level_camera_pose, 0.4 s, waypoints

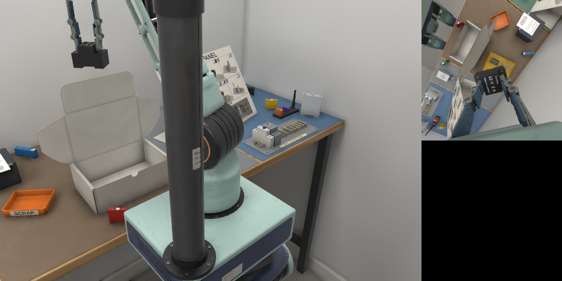R -343 235 983, -1 100 1, -100 -1 6, 44. Base. Camera 617, 0 49 87, 100 0 0
R414559496499600501400499506044 B500500500

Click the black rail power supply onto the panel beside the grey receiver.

R439543501500600501408500538033
